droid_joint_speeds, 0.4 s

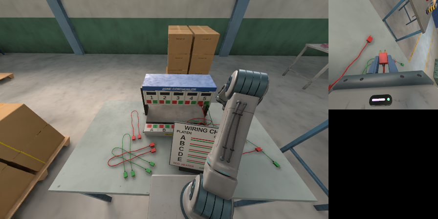R joints 23 40 -1 97 -67 47 61, 548 -375 184, -3 -73 -69, -54 -57 62, 24. Torso joints 601. Base. Camera 5 151 765, 71 1 -70, 1 -100 0

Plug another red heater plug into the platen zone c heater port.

[-0.21, -0.25, 0.26, 0.18, 0.19, 0.48, -1.09, 1.00, 0.000, 0.000, 0.000, 0.000]
